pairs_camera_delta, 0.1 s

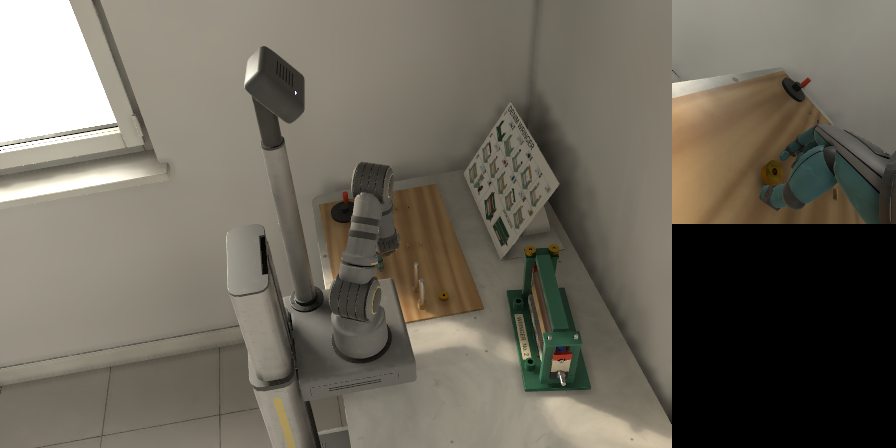R 128 113 2097, 11 73 67, -13 -66 74, 25, tips 13 13 104, 13 65 105, 5 36 62. Base. Camera 2283, -12 -73 -67

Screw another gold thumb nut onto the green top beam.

position x=+0 y=+6 z=+6 rotation rx=+0.0 ry=+0.0 rz=-0.1 grip=-6 thumb thumb_x=+0 thumb_y=+4 thumb_z=+0 index index_x=+0 index_y=-5 index_z=+0 middle middle_x=+0 middle_y=+0 middle_z=+0 | base forward=+0 left=+0 turn_left=+0.0
